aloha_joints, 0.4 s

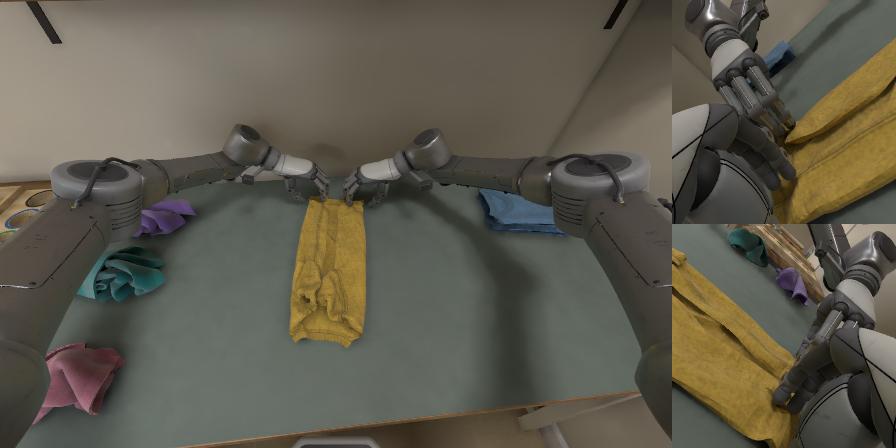R joints 74 39 -96 54 -18 49 79, 734 -71 810, 7 25 -97, 0 97 25, 43, tips 14 21 134, 25 80 135, 7 80 135, -11 81 132. L joints 73 35 -92 45 -21 55 80, 753 71 810, 7 -25 -97, 0 97 -25, 43, tips 14 -22 134, 25 -81 135, 7 -80 135, -12 -81 132. Torso joints 642. Base. Head 0 46. Camera 138 0 1342, 69 0 -72, 0 -100 0
[1.270, 0.614, -1.606, 0.782, -0.371, 0.958, 1.395, 0.41, 0.014, -0.022, 0.134, 0.025, -0.081, 0.135, 0.007, -0.080, 0.135, -0.012, -0.081, 0.132, 1.294, 0.685, -1.682, 0.944, -0.307, 0.857, 1.386, 0.42, 0.014, 0.021, 0.134, 0.025, 0.080, 0.135, 0.007, 0.080, 0.135, -0.011, 0.081, 0.132, 0.642, 0.000, 0.000, 0.000, 0.001, 0.801]

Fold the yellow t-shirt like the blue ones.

[1.269, 0.616, -1.605, 0.787, -0.372, 0.954, 1.395, 0.41, 0.014, -0.022, 0.134, 0.025, -0.080, 0.135, 0.007, -0.080, 0.135, -0.012, -0.080, 0.132, 1.292, 0.679, -1.682, 0.937, -0.306, 0.858, 1.383, 0.41, 0.014, 0.022, 0.134, 0.025, 0.080, 0.135, 0.007, 0.080, 0.135, -0.011, 0.081, 0.132, 0.642, 0.000, 0.000, 0.000, 0.002, 0.800]
